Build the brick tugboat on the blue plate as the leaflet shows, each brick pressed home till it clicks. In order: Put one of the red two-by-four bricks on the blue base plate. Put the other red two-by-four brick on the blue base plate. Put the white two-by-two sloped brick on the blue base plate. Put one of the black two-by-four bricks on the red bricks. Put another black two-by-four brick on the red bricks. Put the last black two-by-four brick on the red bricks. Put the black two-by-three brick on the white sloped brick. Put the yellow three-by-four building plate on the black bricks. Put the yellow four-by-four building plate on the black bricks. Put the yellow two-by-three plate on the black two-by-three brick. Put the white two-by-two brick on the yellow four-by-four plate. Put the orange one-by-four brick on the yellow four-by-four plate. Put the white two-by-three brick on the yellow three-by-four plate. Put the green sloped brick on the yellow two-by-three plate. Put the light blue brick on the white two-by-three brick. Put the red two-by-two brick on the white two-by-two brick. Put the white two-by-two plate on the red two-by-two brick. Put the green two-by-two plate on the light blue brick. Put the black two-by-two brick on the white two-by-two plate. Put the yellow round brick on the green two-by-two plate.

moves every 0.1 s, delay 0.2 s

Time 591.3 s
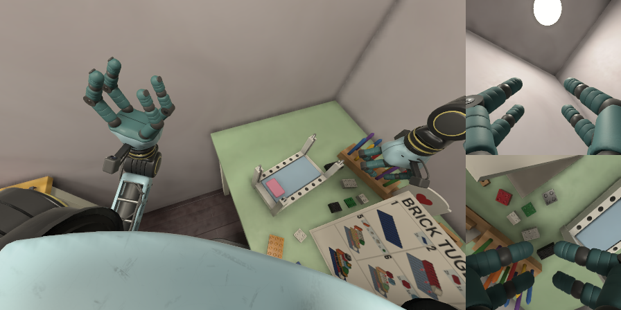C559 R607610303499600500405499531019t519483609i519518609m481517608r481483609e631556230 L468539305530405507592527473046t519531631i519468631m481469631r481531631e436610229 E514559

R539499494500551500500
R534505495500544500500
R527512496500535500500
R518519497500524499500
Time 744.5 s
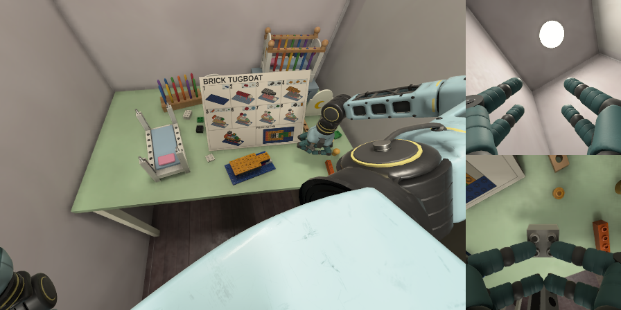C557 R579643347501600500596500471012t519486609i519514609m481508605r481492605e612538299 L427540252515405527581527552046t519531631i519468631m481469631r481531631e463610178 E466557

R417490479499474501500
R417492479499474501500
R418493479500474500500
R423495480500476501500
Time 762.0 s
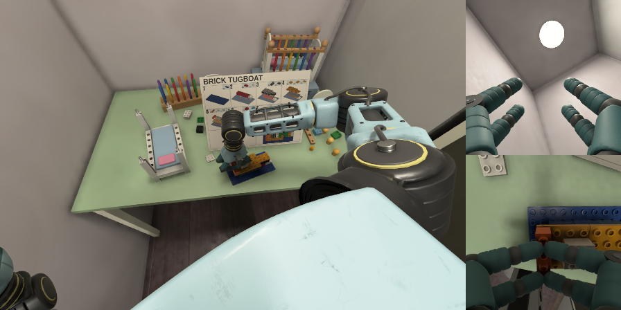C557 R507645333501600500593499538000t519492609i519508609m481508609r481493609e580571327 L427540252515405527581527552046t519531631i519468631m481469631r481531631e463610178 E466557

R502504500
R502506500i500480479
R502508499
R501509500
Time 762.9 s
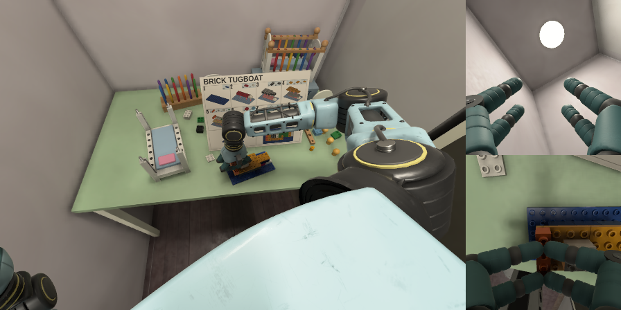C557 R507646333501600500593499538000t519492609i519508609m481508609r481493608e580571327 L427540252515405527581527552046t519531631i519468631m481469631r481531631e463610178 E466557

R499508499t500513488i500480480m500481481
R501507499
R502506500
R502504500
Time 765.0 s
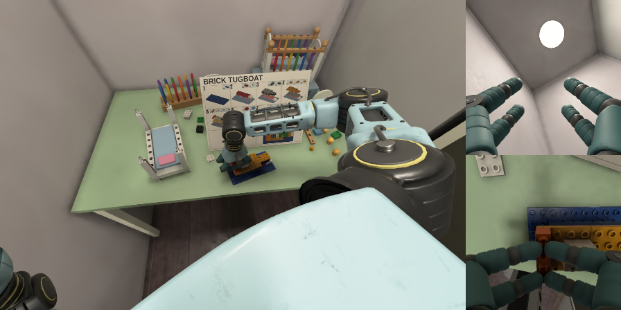C557 R507646333501600500593499538004t519490609i519510609m481509609r481491608e580571327 L427540252515405527581527552046t519531631i519468631m481469631r481531631e463610178 E466557

hold
R501499499
R501495499
R501492499
R500490500500500501500
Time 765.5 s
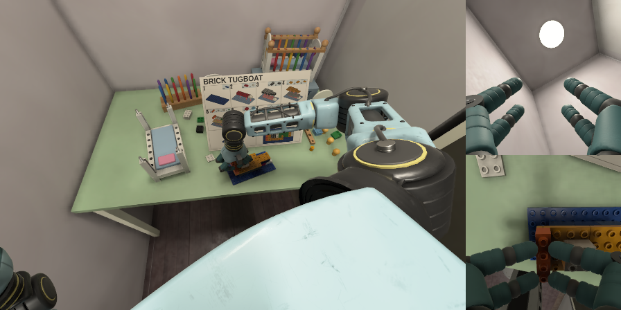C557 R507646333501600500593499538010t519487609i519513609m481512609r481488609e580571327 L427540252515405527581527552046t519531631i519469631m481469631r481531631e463610178 E466557

R500491500
hold
hold
hold
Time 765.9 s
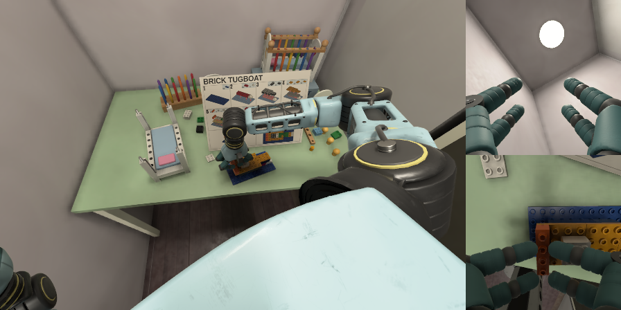C557 R507643333500600500593500538010t519487609i519513609m481513609r481488609e581570327 L427540252515405527581527552046t519531631i519468631m481469631r481531631e463610178 E466557

hold
R500491499t500495500i500505500m500505500r500495500
R500479499
R500462499e504483504
R500451499t500499500
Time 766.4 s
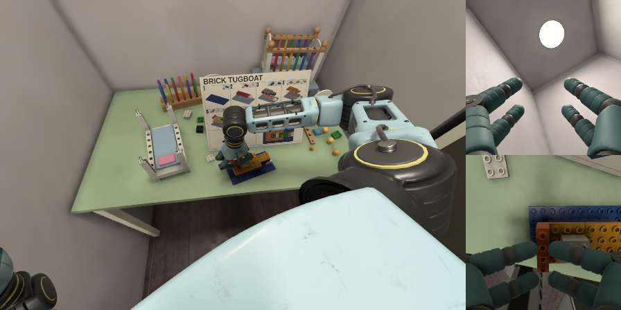C557 R507641333500600500593500538012t519486609i519513609m481513609r481487609e581570327 L427540252515405527581527552046t519531631i519468631m481469631r481531631e463610178 E466557

R500448499
R501451499
R500461499
R500471500
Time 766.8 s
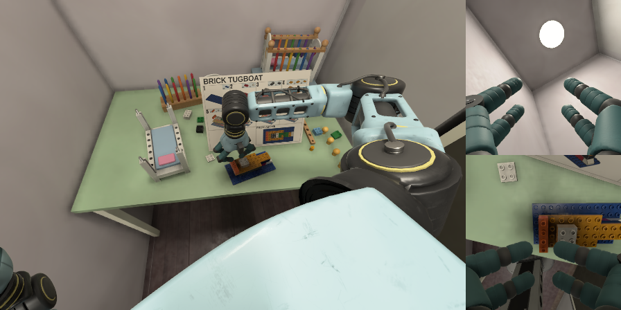C557 R507627333500600500593500538019t519483609i519517609m481517609r481483609e583564328 L427540252515405527581527552046t519531631i519469631m481469631r481531631e463610178 E466557

R500483500
hold
hold
hold
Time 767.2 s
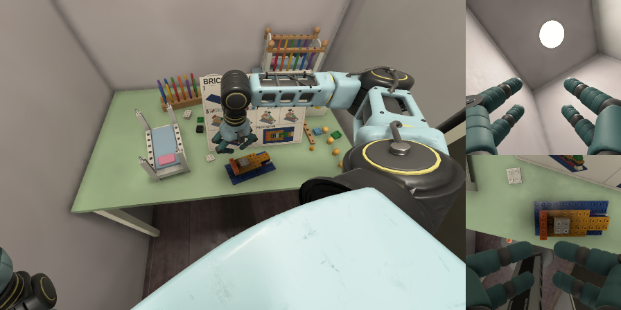C557 R507616333500600500593500538019t519483609i519518609m481517609r481483609e583561328 L427540252515405527581527552046t519531631i519469631m481469631r481531631e463610178 E466557

hold
B501500503
B503502511
B507503523
B511505535
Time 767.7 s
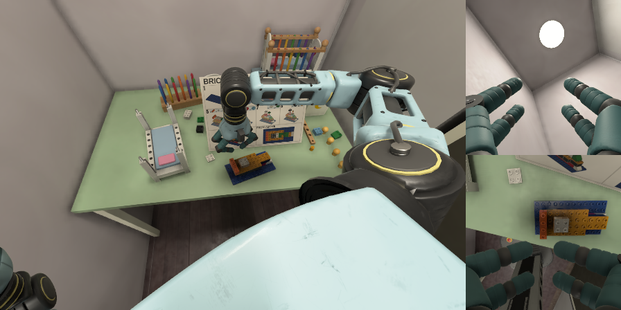C557 R507615333500600500593500538019t519483609i519518609m481517609r481483609e583561329 L427539252515405527581527552046t519531631i519468631m481469631r481531631e463610178 E466557

B514507546
R499501500 B517509556
B519510565
B521511572
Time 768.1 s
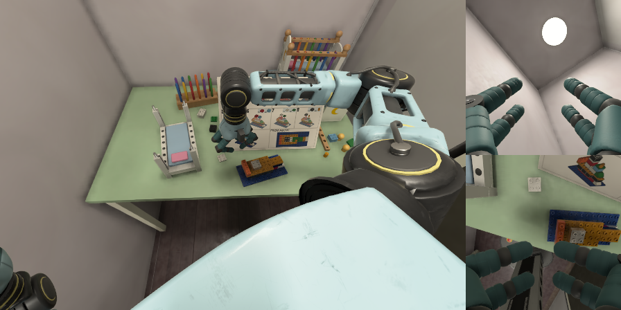C557 R507615333500600500593500538019t519483609i519518609m481517609r481483609e583561328 L427539252515405527581527552046t519531631i519468631m481469631r481531631e462610177 E466557

B523512577
B524513580
B524513581
B524513580
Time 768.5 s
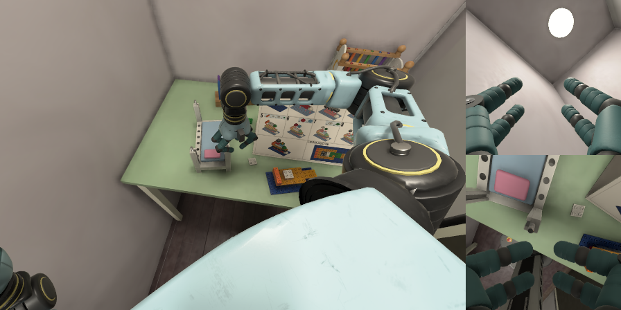C557 R507615333500600500593500538019t519483609i519518609m481517609r481483609e583561329 L427539252515405527581527552046t519531631i519468631m481469631r481531631e462610178 E466557

B523513577
B521512573
B519510566
B517509558
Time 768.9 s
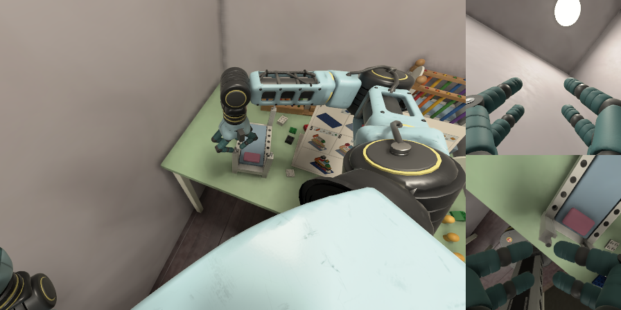C557 R507615333500600500593500538019t519483609i519518609m481517609r481483609e583561328 L427540252515405527581527552046t519531631i519468631m481469631r481531631e463610177 E466557

B515507548
B512506538
B508504526
B504502514
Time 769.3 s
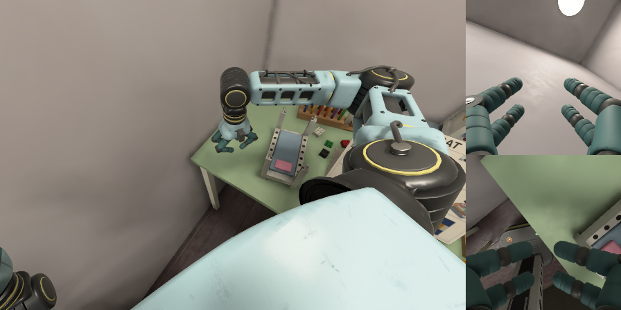C557 R507615333500600500593500538019t519483609i519518609m481517609r481483609e583561328 L427540252515405527581527552046t519531631i519468631m481469631r481531631e463610177 E466557

hold
hold
hold
hold
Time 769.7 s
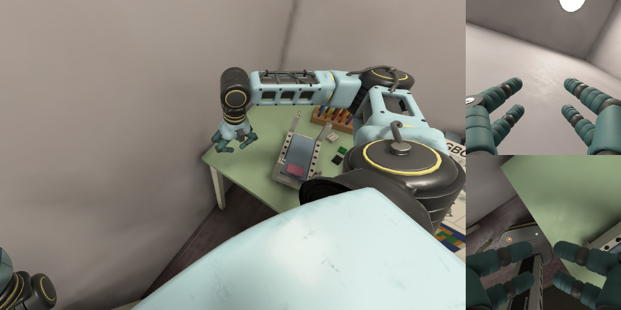C557 R507615333500600500593500538019t519483609i519518609m481517609r481483609e583561329 L427540252515405527581527552046t519531631i519468631m481469631r481531631e463610178 E466557

R500499500
R505488501500502500500
R512476503500504500500
R526472509500509500500
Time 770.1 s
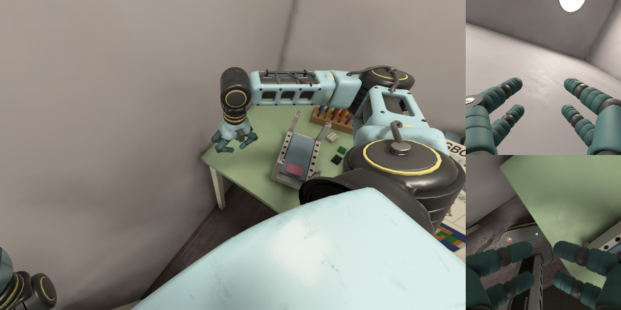C557 R507615333500600500593500538019t519483609i519518609m481517609r481483609e583561329 L427540252515405527581527552046t519531631i519468631m481469631r481531631e463610178 E466557

R541477515500514500500
R560488522500521500500
R574497527500526500500
R583504530500530499500
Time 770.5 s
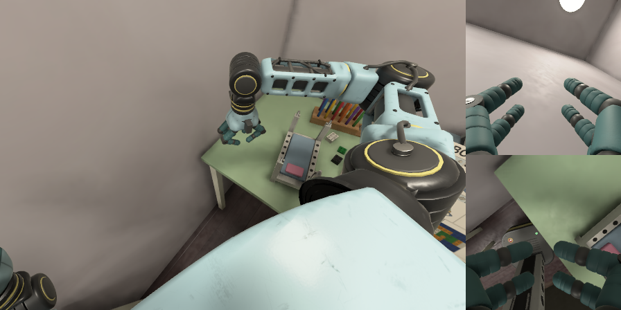C557 R514607335500600500595500530019t519483609i519518609m481517609r481483609e590556326 L427540252515405527581527552046t519531631i519468631m481469631r481531631e463610178 E466557

R586506531500531499500
R587508531500531499500
R587508532500531499500e525474456
R587508532500531499500e519482462
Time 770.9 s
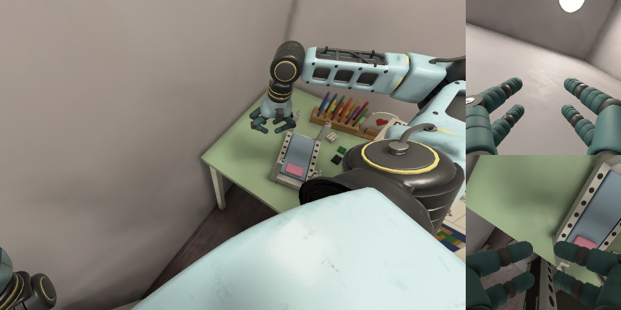C557 R539607345499600500600501499019t519483609i519518609m481517609r481483609e606545310 L427539252515405527581527552046t519531631i519468631m481469631r481531631e462610178 E466557

R587508532501531499500
R587508532501531499500
R586509531501531499500
R585511531500530499500
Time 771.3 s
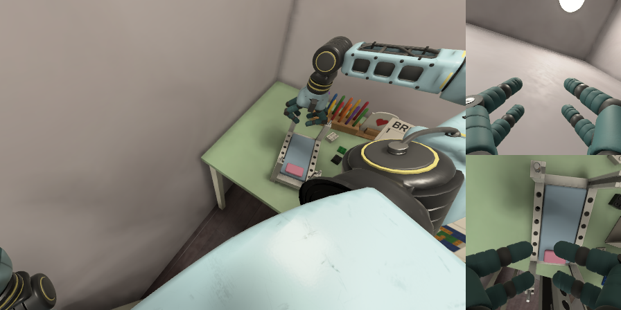C557 R567610355499600500593501464019t519483609i519518609m481517609r481483609e613538297 L427539252515405527581527552046t519531631i519468631m481469631r481531631e462610178 E466557

R583516530500529499500
R572529527500526499500
R559544522501521499500
R541563516501515498500
